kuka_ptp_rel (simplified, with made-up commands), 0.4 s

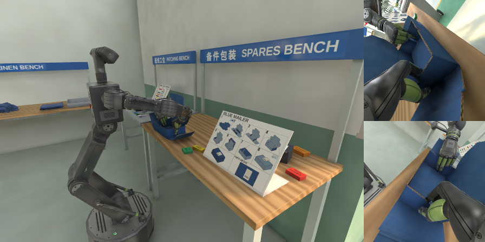R joints 80 44 -100 85 126 -55 -66, 460 -141 39, -11 5 -99, -1 100 5, 0, tips 16 40 124, 17 52 126, 6 45 63, -10 42 56, -22 42 50. L joints 62 49 -81 104 78 -40 -46, 483 112 31, 38 -2 -93, -2 100 -3, 1, tips 15 -37 123, 24 -53 125, 7 -53 125, -10 -43 56, -22 -42 50. Torso joints 453. Base. Camera -118 -1263 543, 47 83 -31, 86 -50 -3

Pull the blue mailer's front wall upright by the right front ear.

R: PTP_REL {A1 0.03, A2 0.08, A3 -0.02, A4 0.17, A5 -0.05, A6 0.07, A7 0.06}
L: PTP_REL {A1 0.13, A2 0.11, A3 0.09, A4 0.30, A5 -0.08, A6 -0.18, A7 0.26}
L: GRIP(14.1)
L: SET_thumb({thumb_x -0.1, thumb_y 4.0, thumb_z 1.2})
L: SET_index({index_x -0.1, index_y -5.6, index_z 0.2})
L: SET_middle({middle_x -0.8, middle_y -6.5, middle_z 1.0})
L: SET_ring({ring_x 0.2, ring_y 2.5, ring_z 6.1})
L: SET_little({little_x -0.2, little_y 1.9, little_z 5.5})
